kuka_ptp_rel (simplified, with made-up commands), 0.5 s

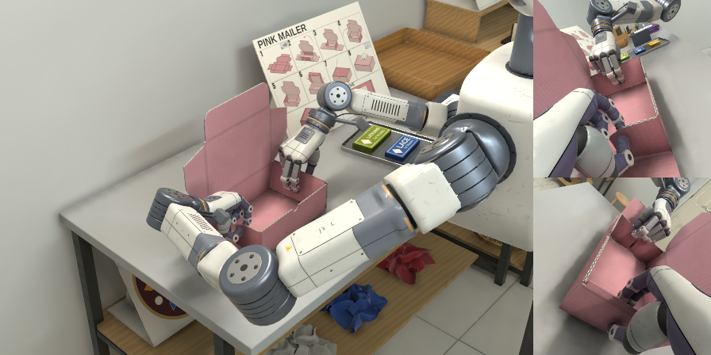R joints 36 26 -39 94 72 -72 -47, 521 -54 42, 6 13 -99, 11 98 13, 16, tips 17 28 124, 22 59 123, 6 60 123, -10 43 54, -22 42 51. L joints 48 43 -58 75 122 -70 -69, 517 160 43, -22 -38 -90, -15 92 -35, 0, tips 18 -37 104, 21 -51 108, 6 -45 63, -10 -43 56, -22 -42 50. Torso joints 670. Base. Camera -240 1121 967, 49 -68 -54, -81 -59 0

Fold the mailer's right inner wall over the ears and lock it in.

R: PTP_REL {A1 -2.55, A2 0.82, A3 4.40, A4 0.47, A5 6.53, A6 2.24, A7 -5.12}
R: GRIP(0.0)
R: SET_thumb({thumb_x 2.7, thumb_y 18.1, thumb_z -10.0})
R: SET_index({index_x -0.9, index_y -10.9, index_z -3.8})
R: SET_middle({middle_x -0.3, middle_y -10.2, middle_z -3.6})
R: SET_ring({ring_x 0.2, ring_y -1.2, ring_z 1.0})
L: PTP_REL {A1 -0.18, A2 0.33, A3 0.04, A4 0.66, A5 -0.03, A6 0.28, A7 0.14}
L: SET_thumb({thumb_x 1.6, thumb_y -11.1, thumb_z -6.7})
L: SET_index({index_x 2.6, index_y 8.7, index_z -8.2})
L: SET_middle({middle_x 0.1, middle_y 0.1, middle_z -0.2})
L: SET_ring({ring_x 0.3, ring_y 0.1, ring_z 0.2})
